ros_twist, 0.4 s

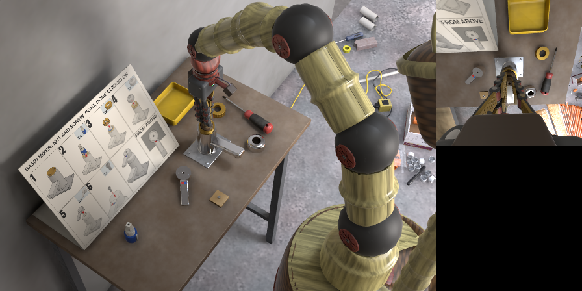R 489 -354 155, 0 0 -100, -33 -94 0, 11. Base. Camera 171 661 1493, 16 -56 -81, -96 -27 0

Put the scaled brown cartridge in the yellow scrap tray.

twist: {linear: {x: 0.018, y: -0.015, z: 0.095}, angular: {x: 0.00, y: 0.00, z: 0.00}}
gripper: {position: 0.000}
cmd_vel: {linear: {x: 0.000, y: 0.000}, angular: {z: 0.000}}
